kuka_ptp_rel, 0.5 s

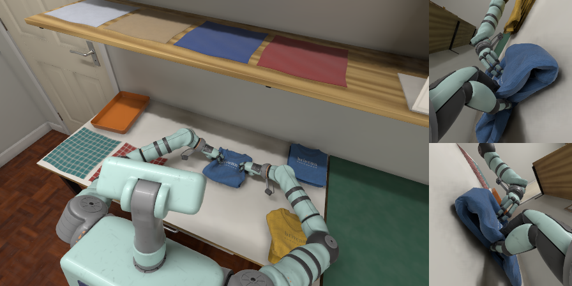R joints 67 53 -53 80 144 -51 -69, 611 -91 820, 24 46 -86, -1 88 47, 0, tips 12 31 105, 18 43 106, 4 44 107. L joints 66 37 -39 79 116 -63 -47, 614 25 822, 24 -36 -90, 4 93 -37, 1, tips 12 -29 105, 18 -43 106, 3 -43 106. Torso joints 145. Base. Camera 7 -157 1641, 64 22 -74, 38 -92 5

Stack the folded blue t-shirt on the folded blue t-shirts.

R: PTP_REL {A1 0.91, A2 1.26, A3 0.17, A4 1.49, A5 -0.11, A6 -0.10, A7 1.89}
R: GRIP(0.0)
L: PTP_REL {A1 0.95, A2 0.79, A3 0.08, A4 0.97, A5 0.32, A6 -0.51, A7 1.69}
L: GRIP(0.0)
